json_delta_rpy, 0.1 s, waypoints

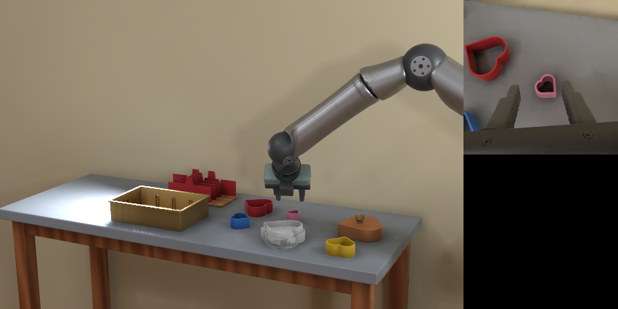R 712 -125 80, 21 -67 -72, -96 -30 0, 49. Camera 31 1522 615, 45 -86 -23, -89 -45 -1

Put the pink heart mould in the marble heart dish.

{"arm": {"position": {"x": -0.6, "y": -8.6, "z": -19.4}, "rotation": {"roll": 0.3, "pitch": 0.3, "yaw": -0.6}}}
